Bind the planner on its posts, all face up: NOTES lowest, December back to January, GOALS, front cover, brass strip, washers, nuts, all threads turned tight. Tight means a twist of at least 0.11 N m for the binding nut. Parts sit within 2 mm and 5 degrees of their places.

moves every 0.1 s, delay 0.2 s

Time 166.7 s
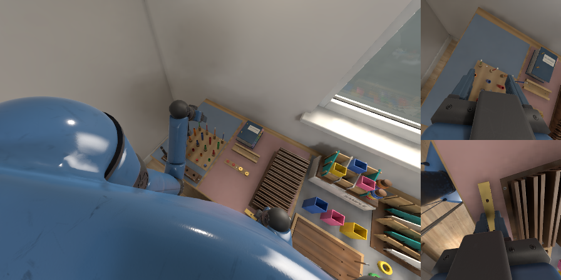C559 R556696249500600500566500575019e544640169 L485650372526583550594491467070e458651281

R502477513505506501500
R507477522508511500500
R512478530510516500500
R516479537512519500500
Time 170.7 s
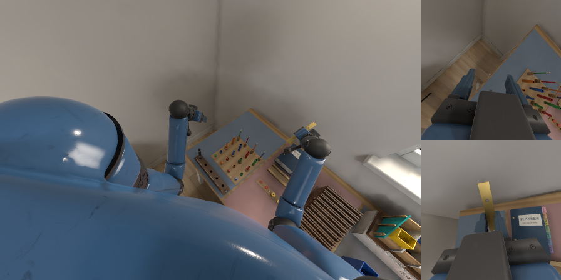C559 R615648343535562570567535435019e563649238 L485650371526583550594491466070e459651280

hold
hold
hold
hold
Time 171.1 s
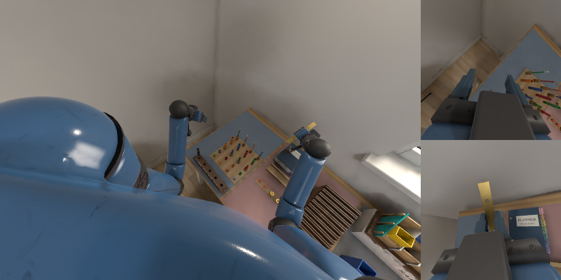C559 R614648343535562570567536435019e562649239 L485650372526583550594491467070e458651281

hold
R500507499495500502500
R500514499490500505500
R500519499486500507500
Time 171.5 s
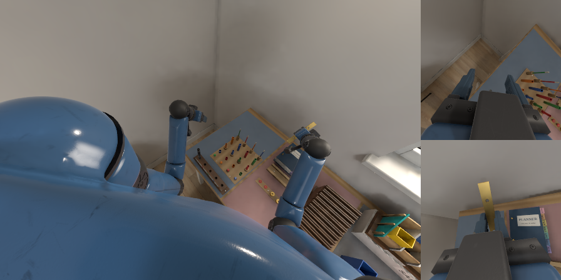C559 R614649343535563569567535434019e563649240 L485650372525583550594491467070e458651281

R500524498482500508500
R499527497479500510500
R499527496478500511500
R499526495478501510500
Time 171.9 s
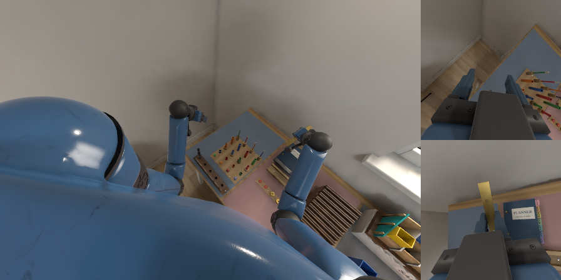C559 R615658342526581552563526427019e568645249 L485650372526583550594491467070e458651281

R498526493478501510500
R496524492479500510500
R497521492481500509500
R497519493484500508500
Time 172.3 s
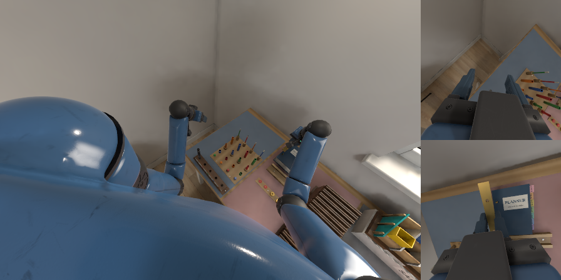C559 R614670340511597522559511420019e573638260 L485650372525583550594491467070e458651281

R498516494488500506500
R499512496494500503500
R499508498498500501500
R499505500
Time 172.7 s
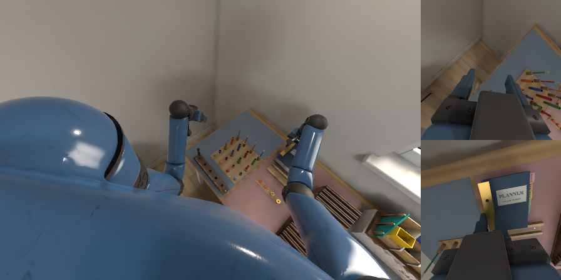C559 R612679337500600500559500419019e577633266 L485650372525583550594491467070e458651281

R500502500
hold
R500500500
hold
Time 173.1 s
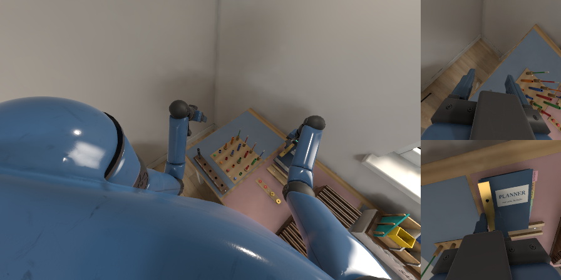C559 R612681337500600500559500419019e577633266 L485650372526583550594491467070e458651281

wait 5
R499499500
hold
hold
hold
R500501500
R500503499
R500505499
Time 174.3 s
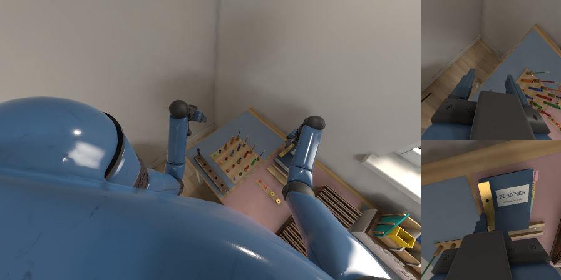C559 R612681337500600500559500419019e577633266 L485650372526583550594491467070e458651281

R500507500
R500509500
R500509500
R500506500
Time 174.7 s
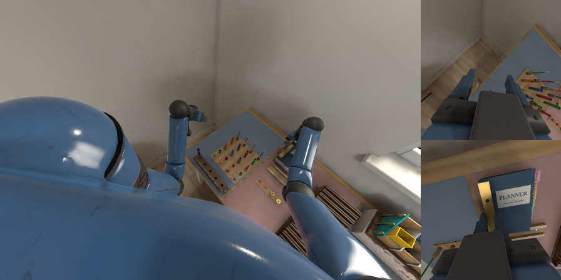C559 R612684337500600500559500419019e576633266 L485650372526583550594491467070e458651281

R500503499500501500521
hold
R500499500
hold
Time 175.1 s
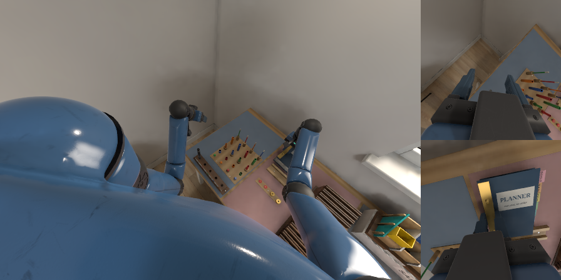C559 R612686337500600500558500419020e576634266 L485650372526583550594491467070e458651281

hold
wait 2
R500497500
R500493500
R500485499
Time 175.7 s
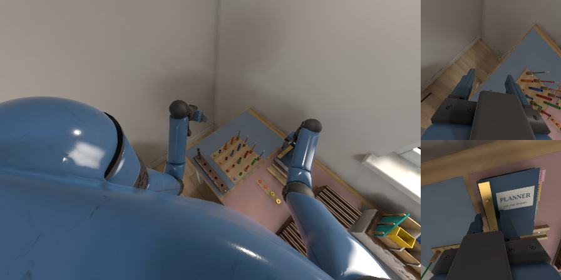C559 R612686337500600500558500419040e576633266 L485650372526583550594491467070e458651281

R500481499
R500487500
R500495500
hold
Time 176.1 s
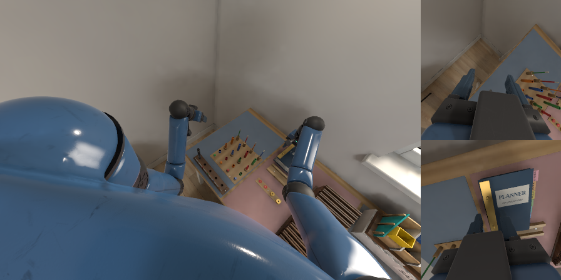C559 R612680337500600500558500419040e577633266 L485650372526583550594491467070e458651281

hold
L500499500
R499494500e500495500 L500494500e500495500
R499486500e500486500 L500486500e500486500
R500480500e500480500 L500480499e500480499
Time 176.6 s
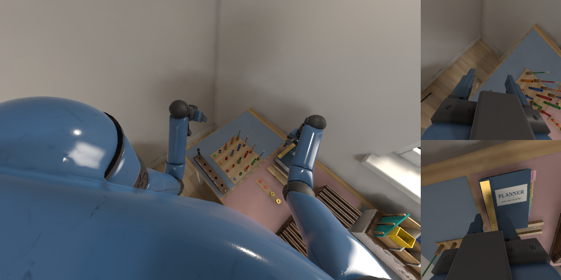C559 R612679337500600500558500419040e577632267 L485650372525583550594491467070e458651281

R500479499e500479500 L500479499e500479499
R500483499e500482500 L500483499e500482499
R500491500e500490500 L500491500e500490499
hold
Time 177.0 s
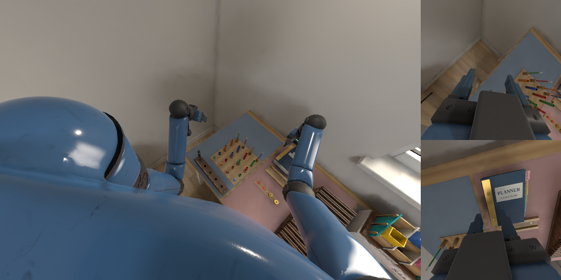C559 R612679337500600500558500419040e577633267 L485650372526583550594491467070e458651281

hold
hold
hold
R492503493500495500488
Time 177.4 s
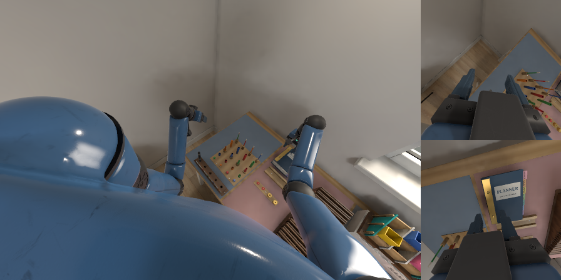C559 R612679337500600500558500419040e577633266 L485650372525583550594491467070e458651281

R484507485499489500500
R477511479499484500500
R473512475500482500500
R469514470499479500500
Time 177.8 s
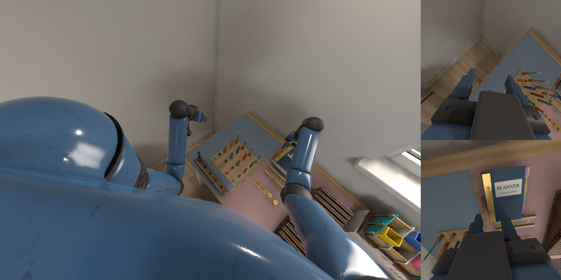C559 R606682332500600499569499428028e572638261 L485650372526583550594491467070e458651281

R467515468499477500500
R465515467500476500500
R464516465500475500500
R465516465500475501500
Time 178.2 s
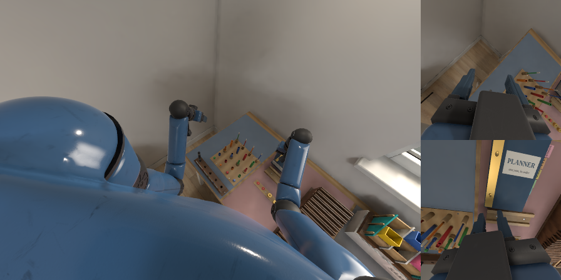C559 R593688320501600499587499451028e563647246 L485650372526583550594491467070e458651281

R466515466500475501500
R468514468500477501500
R471514471500479501500
R477513476500482500500
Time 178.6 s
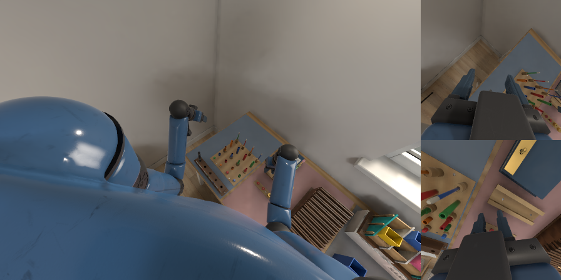C559 R578695305501600500599499488028e555652228 L485650372526583550594491467070e458651281

R482511481500487500500
R490509489500493501500
R497508497
R500505500
